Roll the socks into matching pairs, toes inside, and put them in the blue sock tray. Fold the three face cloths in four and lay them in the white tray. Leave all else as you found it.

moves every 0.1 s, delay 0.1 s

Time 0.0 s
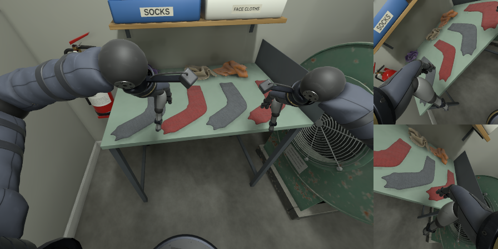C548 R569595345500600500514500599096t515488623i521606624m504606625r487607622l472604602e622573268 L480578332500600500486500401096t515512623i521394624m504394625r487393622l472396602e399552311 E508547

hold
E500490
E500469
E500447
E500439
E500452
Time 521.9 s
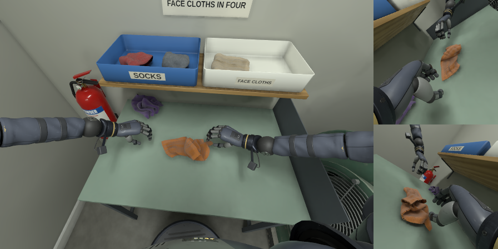C552 R525652341442577526430436532025t515529623i521568625m504570625r487570622l472572609e615575290 L453652344521597509410523463036t515478624i521428625m504427625r487427622l472425609e384558287 E494552

R484510501504492509500t500495501i500501500 L530521513497501507500
R483511501504492508500m500499500 L530523512498501507500
R484511501503493508500i500501500 L527523510498501507500
R487509501502495506500 L520519508498500506500
R491506500501496504500 L513512505499500504500
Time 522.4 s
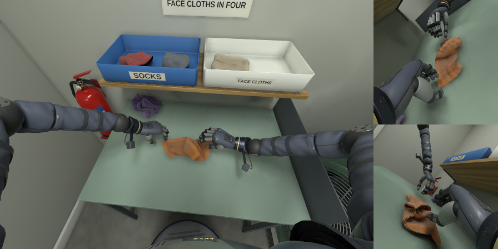C552 R517656341428566522437425519030t515525624i521569625m504569625r487570622l472572609e605583296 L466662349510599504407511464036t515478624i521428625m504427625r487427622l472425609e403561301 E494552

R495502500501498502500 L506505502
hold
L499500499
L500500499
hold
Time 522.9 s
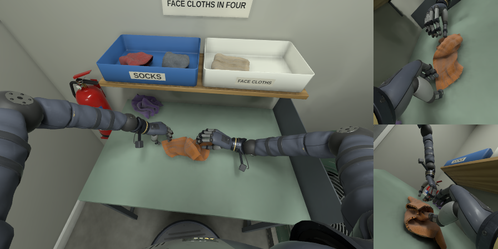C552 R515657341426564521438423517030t515524624i521569625m504569625r487570622l472572609e603585297 L469665350508600503407508463036t515478624i521428625m504427625r487427622l472425609e405561302 E494552

hold
R498501499 L500501500
R496502499 L500502499
R493503498 L501504498
R491503498 L501505499
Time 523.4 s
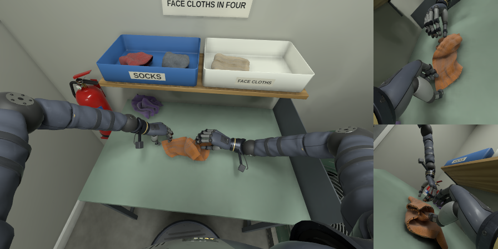C552 R513658340426564521438423517030t515524624i521569625m504569625r487570622l472572609e602586297 L469666350508600503407508463036t515478624i521428625m504427625r487427622l472425609e405562302 E494552

R490502496 L501506499
R490502496 L501506499
R490502495 L500506499
R490501495 L500505500
R490500495 L500504500
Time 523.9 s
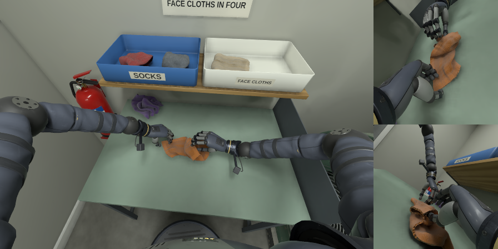C552 R508659338426564521438423517030t515524624i521569625m504569625r487570622l472572609e601588298 L469669349508600503407508463036t515478624i521428625m504427625r487427622l472425609e406565302 E494552

R490499495 L500504500
R492500496 L500503500
R494500497 L500502500
Lt500500501
R499500500
